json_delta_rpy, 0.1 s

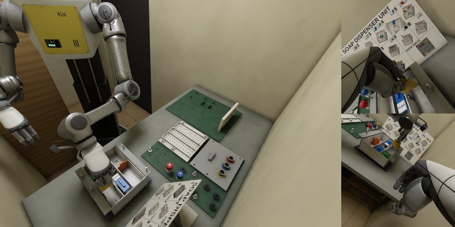R 505 -124 177, 7 6 -100, 76 64 9, 33, tips 14 26 135, 25 75 135, 6 76 135, -11 76 131. L 744 188 154, 8 9 -99, -84 -53 -12, 1, tips 17 -41 134, 26 -58 135, 7 -59 135, -11 -46 60. Base. Camera 1049 342 752, -71 19 -67, 20 98 6

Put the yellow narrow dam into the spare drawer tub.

{"left": {"position": {"x": -2.8, "y": -0.2, "z": 0.1}, "rotation": {"roll": 1.1, "pitch": -2.5, "yaw": -2.7}, "grip": 0.00}}
